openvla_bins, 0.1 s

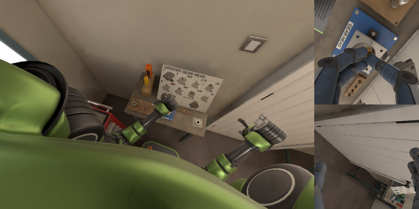R 544 118 687, 60 -18 78, 50 -68 -53, 126, tips 0 -75 146, 12 74 147, -12 74 147. L 58 17 888, -1 40 92, -15 -91 40, 0, tips 0 8 145, 12 -7 147, -12 -5 146. Base. Head 20 66. Camera 918, 0 -41 -91

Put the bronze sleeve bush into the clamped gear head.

128 128 128 128 128 128 255 128 128 128 128 128 128 128 128 128 129 128 129 128 129 130 0 128 128 128 128 128 128 128 128 128 128 128 128 128 128
